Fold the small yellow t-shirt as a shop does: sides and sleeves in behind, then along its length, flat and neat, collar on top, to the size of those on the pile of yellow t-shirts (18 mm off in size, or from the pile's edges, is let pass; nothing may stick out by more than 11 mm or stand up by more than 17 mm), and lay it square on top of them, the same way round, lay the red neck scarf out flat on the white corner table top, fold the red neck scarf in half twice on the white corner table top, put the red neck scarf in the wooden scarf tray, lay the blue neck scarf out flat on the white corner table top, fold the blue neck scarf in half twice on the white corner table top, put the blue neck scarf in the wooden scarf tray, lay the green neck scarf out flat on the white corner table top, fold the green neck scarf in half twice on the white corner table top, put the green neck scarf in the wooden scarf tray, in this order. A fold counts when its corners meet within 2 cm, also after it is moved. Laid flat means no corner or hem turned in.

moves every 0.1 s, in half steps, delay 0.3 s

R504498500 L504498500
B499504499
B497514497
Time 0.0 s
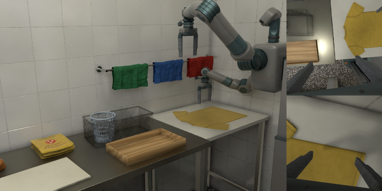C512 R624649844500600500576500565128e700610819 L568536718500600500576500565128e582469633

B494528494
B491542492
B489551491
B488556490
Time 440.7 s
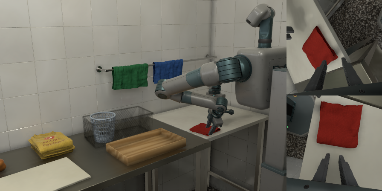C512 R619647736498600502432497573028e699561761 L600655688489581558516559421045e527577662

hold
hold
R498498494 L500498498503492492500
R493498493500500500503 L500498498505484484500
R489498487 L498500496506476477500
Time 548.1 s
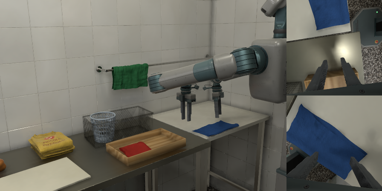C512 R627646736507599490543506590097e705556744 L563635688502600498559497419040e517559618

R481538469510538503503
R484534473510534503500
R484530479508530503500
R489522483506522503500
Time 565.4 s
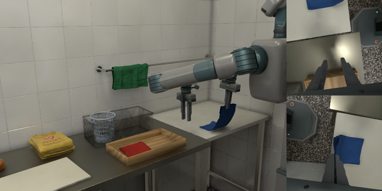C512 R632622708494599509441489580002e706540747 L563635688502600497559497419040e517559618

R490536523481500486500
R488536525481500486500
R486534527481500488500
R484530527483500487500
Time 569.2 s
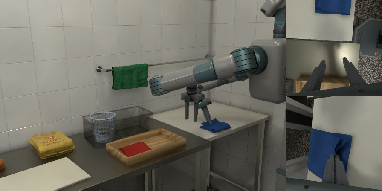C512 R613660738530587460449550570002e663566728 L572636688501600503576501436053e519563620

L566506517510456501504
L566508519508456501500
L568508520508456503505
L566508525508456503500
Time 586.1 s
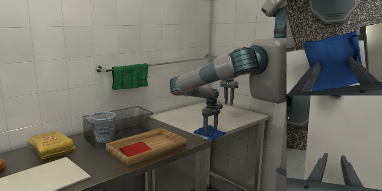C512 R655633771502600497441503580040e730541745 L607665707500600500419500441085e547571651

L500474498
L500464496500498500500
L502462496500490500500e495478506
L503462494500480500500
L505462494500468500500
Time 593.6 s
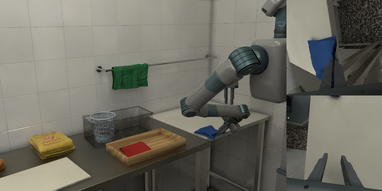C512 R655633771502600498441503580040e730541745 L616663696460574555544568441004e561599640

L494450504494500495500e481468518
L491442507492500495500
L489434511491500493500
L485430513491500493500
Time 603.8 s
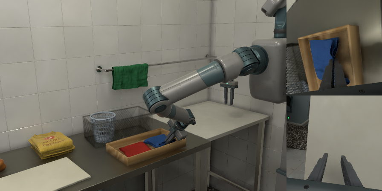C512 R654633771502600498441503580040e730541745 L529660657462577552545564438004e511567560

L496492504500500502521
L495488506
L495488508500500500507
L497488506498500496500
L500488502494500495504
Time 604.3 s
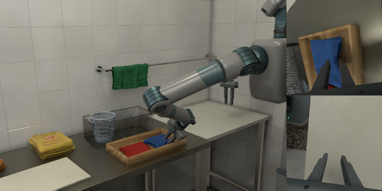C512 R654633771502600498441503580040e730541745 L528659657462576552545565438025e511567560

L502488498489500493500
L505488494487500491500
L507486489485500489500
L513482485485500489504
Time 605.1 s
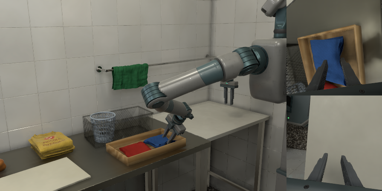C512 R654633771502600498441503580040e730541745 L529655657468584544549555432040e510562562

L509446489
L505440494
L504452496
hold
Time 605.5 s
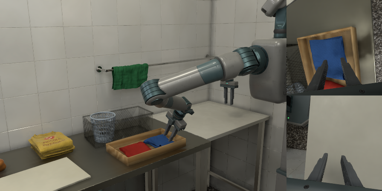C512 R654633771502600498441503580040e730541745 L530651654471587540551549430040e508558561

hold
hold
hold
B501500500
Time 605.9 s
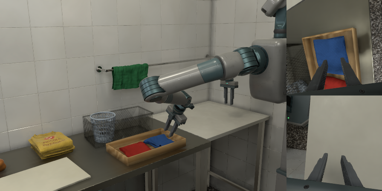C512 R654633771502600498441503580040e730541745 L531643653472588538552547429040e508554560

B508500500
B519500500
B531500500
B539500500
B541500500
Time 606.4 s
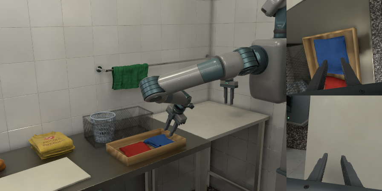C512 R654633771502600498441503580040e729541746 L531643654472588538552548429040e507554561

B537500500
B526500500
B511500500
hold
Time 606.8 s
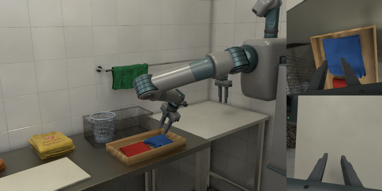C512 R645634785503600497441504580040e721541759 L522644667472588538552547429040e499555574

hold
hold
hold
hold
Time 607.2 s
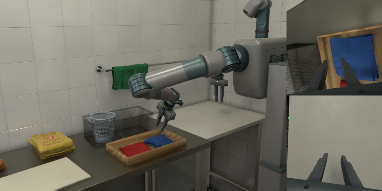C512 R642633790503600497441504580040e719540764 L519643673472588538552547429040e495554578

hold
hold
hold
hold
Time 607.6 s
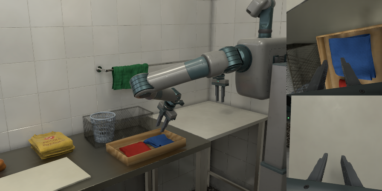C512 R642633790503600497441504580040e718541764 L519643672472588538552547429040e496554579

hold
hold
hold
hold
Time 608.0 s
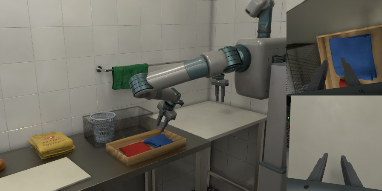C512 R642633790502600498441503580040e718541764 L519643672472588538552547429040e495554579

R494488495502500502500 L506490505502500502500
R485476491506500505497 L511480513506498505500
R469458489511498509500 L516466529511498507500
R457446488513498511497 L521456540515496511500
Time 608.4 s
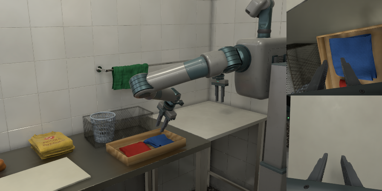C512 R642633790503600497441504580040e718541764 L519643672472588538552547429040e495554579

R439430485517498515500 L525442556519496514500
R426420482519498516500 L528434568524496518500
R416412479522496518500 L529430578526494520500
R414408477524496520497e470462506 L529432582528494522500
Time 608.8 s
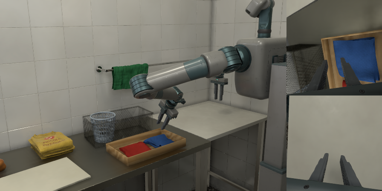C512 R638628789499600502440497580036e718539764 L521639676469585542551552432040e495556581

R410408477524496520500 L525440580528494522500
R410410477524496520500 L521446579530498524500
R406412478524496520500 L517454579530498524500e516536575
R404412480524496520496 L515458579530500524500
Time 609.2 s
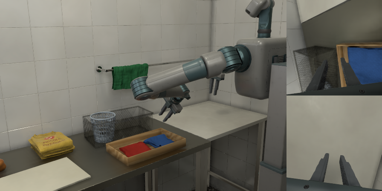C512 R625615786489598514440483578033e716534765 L525629688459576551547566441040e496561592

R402414480526496522500 L515462581528500524500
R400416480526496522500 L513462581528500524503
R398418478526496522500 L511464581528500524500
R396422479526496522496 L509466582530500524500
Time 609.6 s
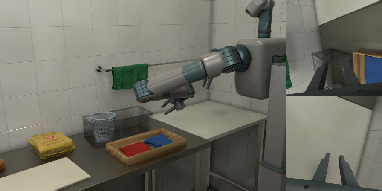C512 R610601783478594527441466573029e710528766 L528621701450561562538580453040e499567604

R394424479526496522500e426478498 L507466580530500524500
R392426479526496522500 L505466580530500524500
R390428479524496522500 L503468578528500524500e527520558
R388432477524496522497 L500468576528500524500e527518556
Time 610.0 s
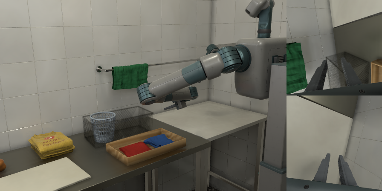C512 R594588780467586539444449566025e700525766 L529616714443543570527590466043e503573615

R388434479522496522500 L500468572528500524500e526516552
R388436479522494520500 L500468568530502524500e526516548
R386438481520494520500 L497468564528502524500
R384438480520494520497 L495468561528502524500
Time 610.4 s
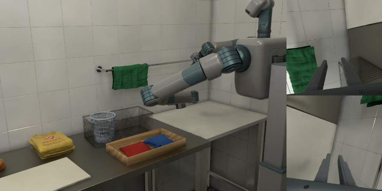C512 R578578777458577548449436558022e687521766 L529612726439526574517596480043e507577624

R384440480520494522500 L493468559528502522500
R384442482522494522500 L493470557530502522503
R384444482522494520500 L492470553530504522500
R382446484522496520497e411502465 L494470553528504524500
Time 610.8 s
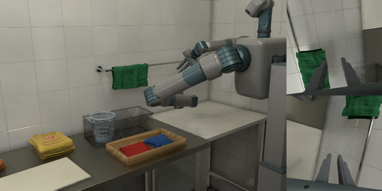C512 R557567774448564556456423547019e673520763 L529606739437503577502600497043e511580631

R382448484520496520500 L492470551528504524500
R380450484520496520500 L492470549528504524500e530506546
R380452484520494520500 L490470547528504522500e532504547
R382456484520494520497 L492470547528504522500e534504549
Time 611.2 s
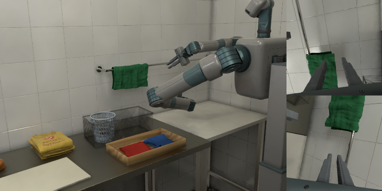C512 R540559772440553560463415538016e659520758 L527602747438485577491599512046e516583636

R386460485520494520500 L490474543528504520500
R395466487518496519500 L491476539526502520500
R407470490515496517500 L491478531522502518500
R421476491513496513500 L492482525517502515500
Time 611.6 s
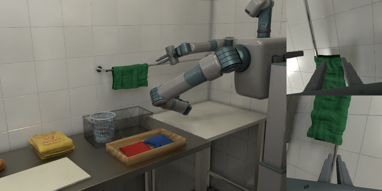C512 R518551770433538564473407526013e645521751 L525597756444463574478593529046e520584643

R441480493511496511500 L494486519515502511500
R457484494509498507500 L497488514511502509500
R476490496504498506500
hold
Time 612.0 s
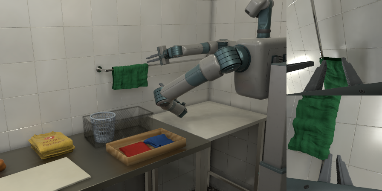C512 R501546768429526565481403518013e633524743 L523594762449448569469585542046e525585650

hold
hold
hold
hold
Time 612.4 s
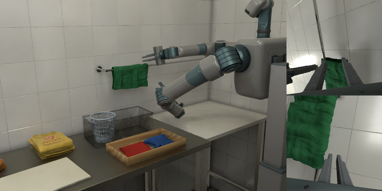C512 R495545767427521565484402514013e628526740 L522593764452443566466582546046e528586652

R506498499
R508498501
hold
R508496501
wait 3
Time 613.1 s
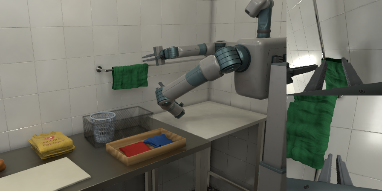C512 R495545767427521565484402514013e629526740 L522593764452443567466582546046e528586652

R499498512
R492500525
R485506539e487504487
R484512546
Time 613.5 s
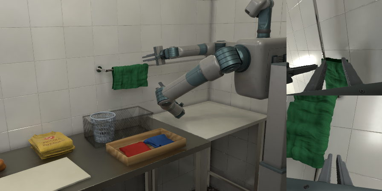C512 R496544768427521565484402514013e629526740 L522593764452443567466582546046e528586652

R487518541
R493524533
R498526518
R503524510
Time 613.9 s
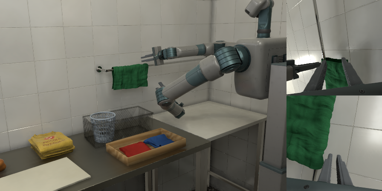C512 R493546774427521565484402514013e627526739 L522593764452443567466582546046e528586652

R504520502
R504516500
R504510500
R504506498
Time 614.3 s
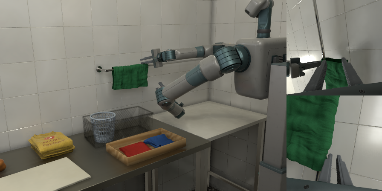C512 R492550777427521565484402514013e626529738 L522593764452443567466582546046e528586652

hold
hold
hold
R504504500
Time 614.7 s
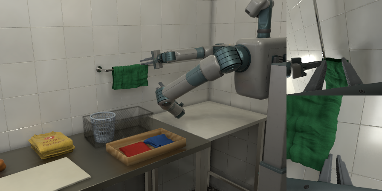C512 R492552777427521565485402514012e626531738 L522593764452443566466582546046e528586652

R508504501
R510504503
R517504509
R521504512
R527504516
R532504519
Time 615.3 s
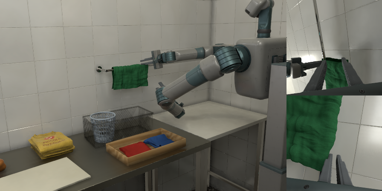C512 R492552778427520565485402514012e627531738 L522593764452443567466582546046e528586652

R536504523
R536504523
R530504518
R519504510
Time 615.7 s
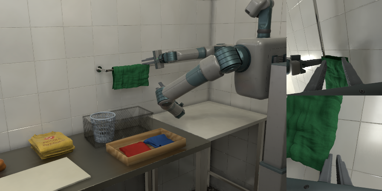C512 R495552780427520565485402514012e630531741 L522593764452443567466582546046e528586652

hold
hold
hold
hold
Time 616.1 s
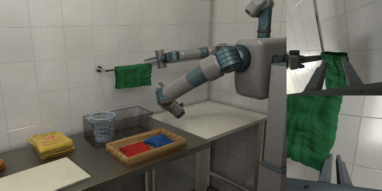C512 R499552783427520565485402514012e633531744 L522593764452443567466582546046e528586652

R508502501
R510502503
R517500511
R527500516e515496513
R540500527e528494522
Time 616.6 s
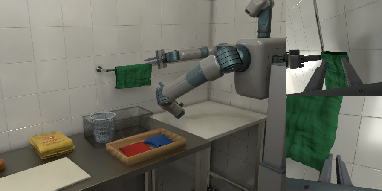C512 R499552783427520565485402514012e634531744 L522593764452443567466582546046e528586652

R555500536e541496531 L504496500
R566500545e557498537
R574500550e566500541
R579500554e570500540
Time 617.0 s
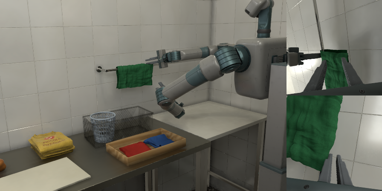C512 R502552785427521565485402514013e637530746 L522593764452443567466582546046e528585652

R581502555e572498540
R581502555
R579500554
R579500554
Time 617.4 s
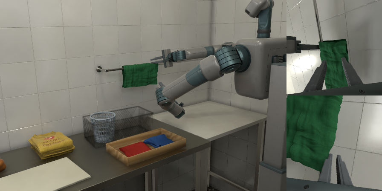C512 R512552793427521565485402514013e647530753 L522593764452443567466582546046e528585652

R579500554
R579502554
R581502555
R579500554e568496520 L502498498
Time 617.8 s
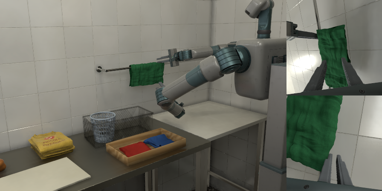C512 R523552800427521565485402514013e659529759 L522593764452443567466582546046e527586652

R579500556
R579500554
R577502554
R570502548
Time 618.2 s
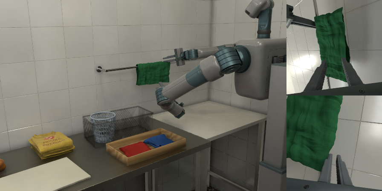C512 R537552810427521565485402514012e671529763 L522593764452443567466582546046e527586652

R562502541
R549500530
R536500523
R523500512
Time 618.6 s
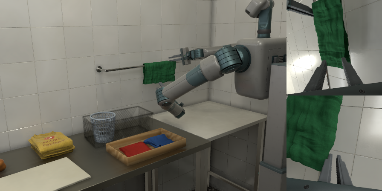C512 R548552819427521565485402514013e682529765 L522593764452443567466582546046e528586652

hold
hold
hold
hold
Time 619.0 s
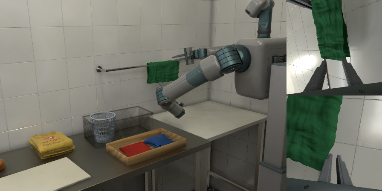C512 R555552824427521565485402514013e688529766 L522593764452443567466582546046e528586652

R502488498
R504474496500500500503e494480501
R515460483e506468499 Le507500507
R525454466502500500503
R540464448502502502500
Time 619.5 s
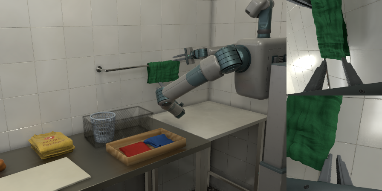C512 R556551824427521565484402514014e689529766 L522593764452443567466582546046e528586652

R547478440504502504504
R549500438509504507500
R547520440513506513503
R542538446515508517500
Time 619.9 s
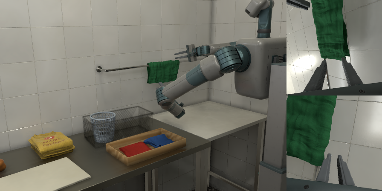C512 R560545819427520565485402513023e693524766 L522593764452443567466582546046e528585652

R536548453516508519503
R531556459518508519500e509596491
R525560466520508518503e503596488
R520564474522508520500e499600484
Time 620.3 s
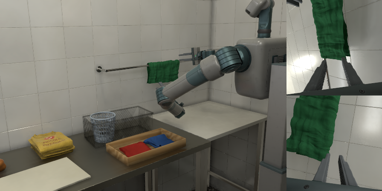C512 R567549810428511569492401507029e700532767 L522593764452443567466582546046e528585652

R516566481524508522503e490606479
R513568485524506524500e482610473
R511570487526508524503e479606470
R511572487526508524500e473602466
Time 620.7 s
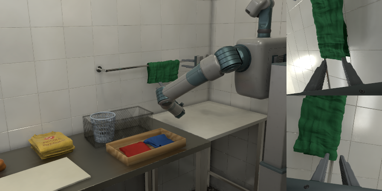C512 R571558806431499572501400499032e702547765 L522593764452443567466582546046e528585652

R509572487526508524503e467596465
R509574489526508522500e461592461
R505574492526506522500e452584460
R504574496528508522500e442578457
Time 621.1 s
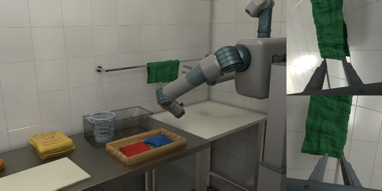C512 R573571804436478574515403483041e699564761 L522593764452443567466582546046e528585652

R502572500528508522504
R498568504526508520500
R497560506524506518500
R497550506517504515500
